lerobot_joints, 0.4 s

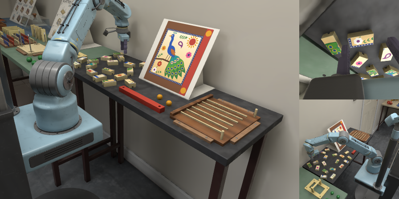R joints -34 50 -6 64 -18 79 30, 614 335 63, 1 -1 -100, -41 -91 0, 64. Torso joints 424. Base. Camera -249 -792 443, 63 64 -45, 73 -68 4
{"j1.pos": -34.4, "j2.pos": 49.8, "j3.pos": -6.5, "j4.pos": 63.8, "j5.pos": -17.5, "j6.pos": 78.7, "j7.pos": 30.3, "grip.pos": 89, "t1.pos": 424.2, "forward.pos": 0.0, "left.pos": 0.0, "turn_left.pos": 0.0}

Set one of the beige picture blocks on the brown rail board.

{"j1.pos": -35.7, "j2.pos": 50.4, "j3.pos": -6.1, "j4.pos": 66.7, "j5.pos": -15.6, "j6.pos": 74.0, "j7.pos": 33.5, "grip.pos": 89, "t1.pos": 424.2, "forward.pos": 0.0, "left.pos": 0.0, "turn_left.pos": 0.0}
